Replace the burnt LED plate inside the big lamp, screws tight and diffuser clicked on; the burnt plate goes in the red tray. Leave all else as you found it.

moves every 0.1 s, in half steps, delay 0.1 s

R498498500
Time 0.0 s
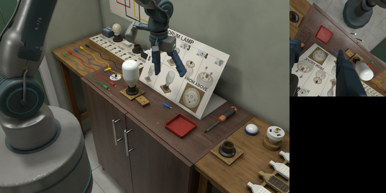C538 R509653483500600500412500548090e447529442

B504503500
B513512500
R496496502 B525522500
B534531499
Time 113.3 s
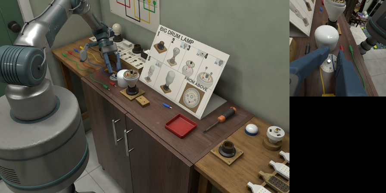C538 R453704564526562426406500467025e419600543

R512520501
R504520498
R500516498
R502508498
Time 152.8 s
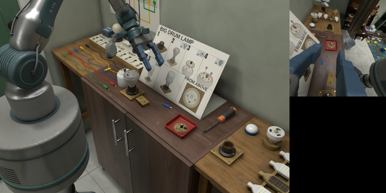C538 R500659504540560431413501451046e439545503

R427516600500478500506
R429532596500478500500
R429546592500478500500
R433560587500480500500
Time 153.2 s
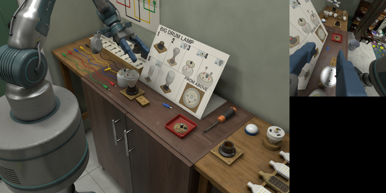C538 R485662525551559437422500437061e427548514

R440568581500482500500
R450572568500484500500
R459568554500486502500
R474554535502490502500
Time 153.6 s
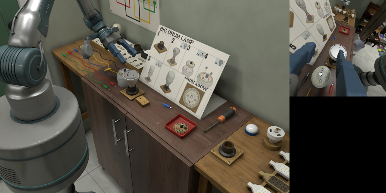C538 R472675542559558444431500428061e419559527

R485536519
R494516506502498500500
R498504500
hold
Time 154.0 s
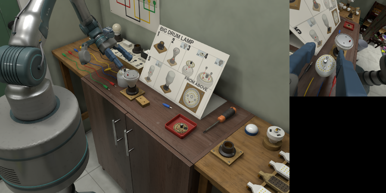C538 R468684547561559447434500425061e416566532

hold
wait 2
R502498496
hold
R502498496
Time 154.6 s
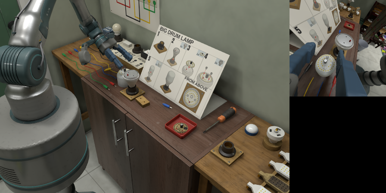C538 R468684547561559447435500424061e416566532

hold
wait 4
R504500500500500500494
R508504504500500500475
R511508511
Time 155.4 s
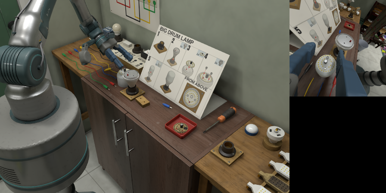C538 R468684547561559447435500424059e416566532

R515512515500500500473
R515516513
R511520511
R506522504
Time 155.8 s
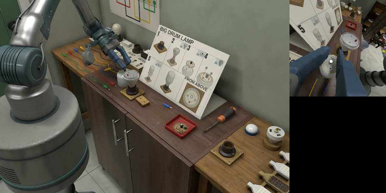C538 R471688550561559447434500425025e418570533

R502522502
R500516498
R500508498
R502504498
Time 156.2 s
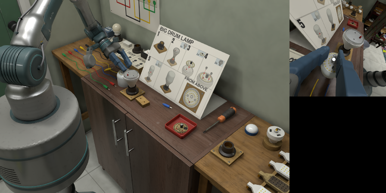C538 R472692551561558447434500424025e419575535

R502500500
R502498500
hold
R500498498500498500483
hold
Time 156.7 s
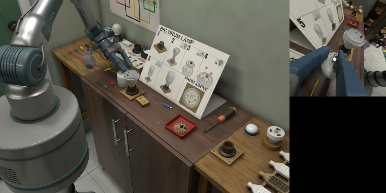C538 R472692551561559447435500424025e419575536

hold
hold
hold
hold
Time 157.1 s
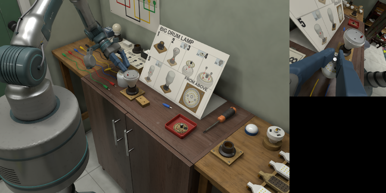C538 R472692551562559447435500424010e419575536

R500498498500500500497
hold
hold
R500494496
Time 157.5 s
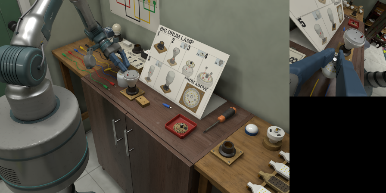C538 R472692551562558447435500424010e419575536

R500490496
R500486498
R500484498
R500480496502502500500
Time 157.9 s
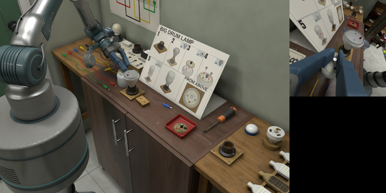C538 R472690551562559447435500424010e419574535

R502472494
R505452488500504500500
R507428480498506500500
R512404469500510500500
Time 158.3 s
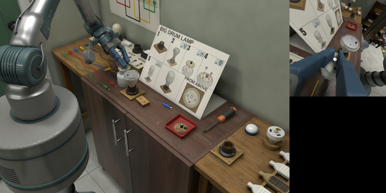C538 R473683550561559446434500425010e419569533

R514396457500512500500
R521412443500518500500
R523442433498522500500
R526490429498522500500
